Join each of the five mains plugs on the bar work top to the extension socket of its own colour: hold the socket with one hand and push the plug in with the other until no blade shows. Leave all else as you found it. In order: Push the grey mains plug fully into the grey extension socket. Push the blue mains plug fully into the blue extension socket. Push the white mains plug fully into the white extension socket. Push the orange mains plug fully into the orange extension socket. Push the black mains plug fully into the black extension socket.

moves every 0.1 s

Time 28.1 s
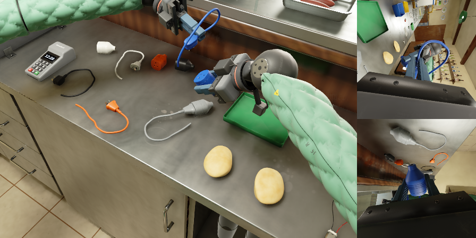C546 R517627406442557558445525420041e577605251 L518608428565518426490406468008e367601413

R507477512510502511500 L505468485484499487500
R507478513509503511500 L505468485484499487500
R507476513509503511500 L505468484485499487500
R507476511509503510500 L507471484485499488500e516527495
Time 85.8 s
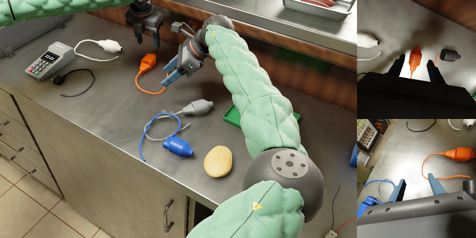C546 R491653442433574504506500600058e539601312 L476652488508598518590501456057e361591414

L502481500502517498500
L505480499502518498500
L507480497503518497500
L509480496503519497500
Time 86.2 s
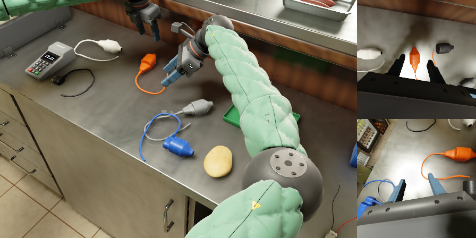C546 R491653442433574504506500600058e539601312 L478646488515597518578500437057e358589414

L512484495502518497500
L516489495502518497500e520506498
L519497495503519497500e523508498
L520502495503519497500
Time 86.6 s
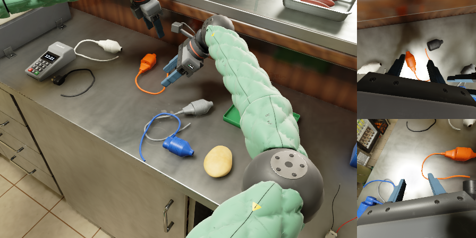C546 R491653442433574504506500600058e539602312 L484641487525595516555500417057e359589414

L518506494502518497500
L517507494503518497500
L516509494503518497500
L516509494503519497500
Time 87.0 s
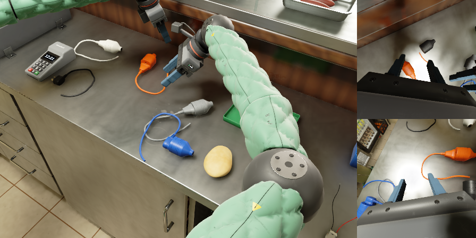C546 R491653442433574504506500600058e539602312 L491645485532594512532501405057e363593414

L515511494502519497500
L515510495503518497500
L515511494503518497500
L514510494503518497500
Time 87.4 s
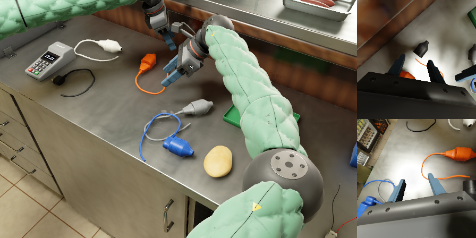C546 R491653442433574504506500600058e539602312 L497649484538592506508504400057e367599413

L513510494502518497500
L513511494502518497500
L513512495503519497500
L511512495503517497500
